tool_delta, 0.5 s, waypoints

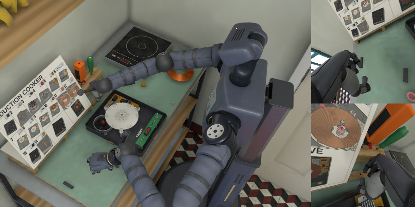R -190 1361 1080, 0 100 1, -39 -1 92, 6, tips 18 32 106, 18 63 108, 6 43 74, -10 40 66, -22 39 60. L -119 1291 651, 0 100 0, 98 0 -19, 14, tips 18 -26 107, 17 -67 108, 6 -44 74, -10 -40 66, -21 -39 59. Base. Camera 2253, 7 79 61, 100 -8 0

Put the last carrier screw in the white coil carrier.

R511509532499501505499t500500500i500500500m500500499r500500500l500500500 L500500500500500499501t500500500i500500500m500500500l500500500 B500500500
